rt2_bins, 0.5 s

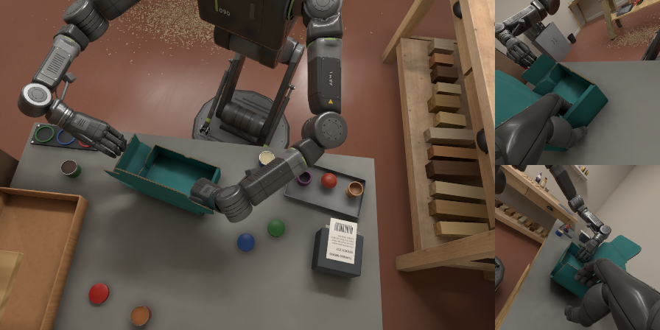R 544 -166 102, -3 31 -95, -10 95 31, 50, tips 15 14 124, 21 79 126, 4 79 125, -12 80 122, -27 82 109. L 541 144 18, 0 -1 -100, 17 98 -1, 2, tips 20 -39 124, 20 -58 126, 4 -54 124, -13 -50 121, -27 -52 109. Base. Camera 776 341 1009, -36 -13 -92, -44 89 4

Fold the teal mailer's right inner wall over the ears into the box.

0 124 183 138 128 128 128 119 128 128 128 128 128 128 128 128 128 128 128 128 128 128 128 128 128 128 128 128 128 255 128 128 128 128 128 128 128 128 128 128 128 128 128 128 128 128 128 128
